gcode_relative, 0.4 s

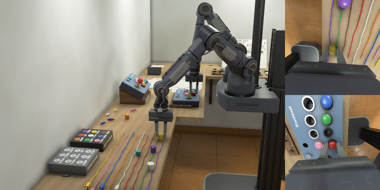R 319 -141 71, 0 0 -100, -100 0 0, 26. L 445 496 33, 0 0 -100, 100 1 0, 26. Base. Camera 244 1909 640, 19 -94 -28, -98 -19 -2

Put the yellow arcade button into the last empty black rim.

T1 G91 G1 X0.0 Y0.6 Z-8.1 A0.0 B0.0 C0.0 S41.3
T2 G91 G1 X0.0 Y0.0 Z0.0 A0.0 B0.0 C0.0 S0.0
